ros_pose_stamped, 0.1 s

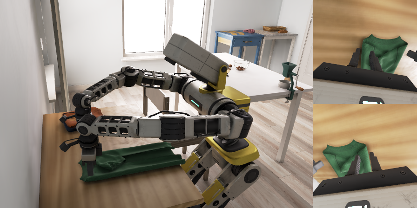R 580 -96 57, 0 14 -99, 0 -99 -14, 29. L 585 78 62, 0 -13 -99, -17 -98 13, 28. Base. Camera 659 933 710, -33 -85 -41, -94 35 3
right_pose: {position: {x: 0.5796, y: -0.0956, z: 0.0574}, orientation: {x: -0.998, y: 0.002, z: 0.000, w: 0.068}}
right_gripper: {position: 0.0293}
left_pose: {position: {x: 0.5852, y: 0.0781, z: 0.0624}, orientation: {x: 0.994, y: -0.087, z: 0.004, w: 0.065}}
left_gripper: {position: 0.0284}
base: {forward: 0.0000, left: 0.0000, turn_left: 0.000}

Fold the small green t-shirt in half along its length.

right_pose: {position: {x: 0.5797, y: -0.0947, z: 0.0565}, orientation: {x: -0.998, y: 0.002, z: 0.000, w: 0.068}}
left_pose: {position: {x: 0.5872, y: 0.0742, z: 0.0573}, orientation: {x: 0.997, y: -0.012, z: 0.001, w: 0.070}}
base: {forward: -0.0001, left: 0.0000, turn_left: 0.000}
